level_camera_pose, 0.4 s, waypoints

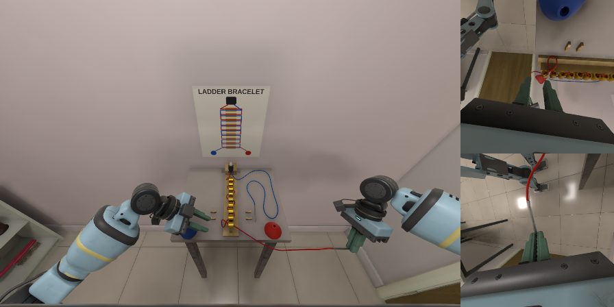R 389 542 183, -14 90 -41, -11 40 91, 3. L -83 510 242, 71 71 -1, 13 -12 98, 25. Base. Head 0 40. Camera 621, 0 64 77, 100 0 0
R597635296486590459489540591003 L479628310571571499513488598025 B500500500 E500500

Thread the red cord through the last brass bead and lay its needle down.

R622633289483584448484550585000 L479628311
